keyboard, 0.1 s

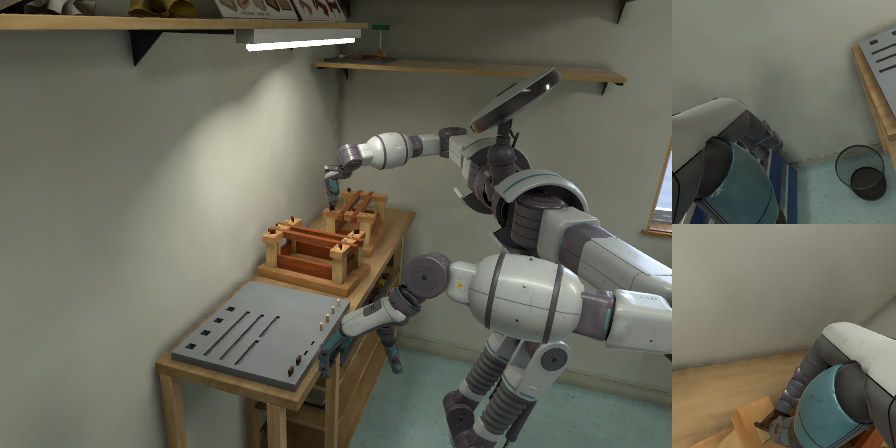R 3 704 2039, 0 100 3, -37 -3 93, 0, tips 21 45 153, 25 68 155, 9 55 79. L 69 654 863, 0 100 0, 100 0 2, 119, tips 22 14 152, 30 -130 154, 6 -130 154. Base. Camera 920, 1 37 93, 100 -2 0

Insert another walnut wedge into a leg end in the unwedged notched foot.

R> f1
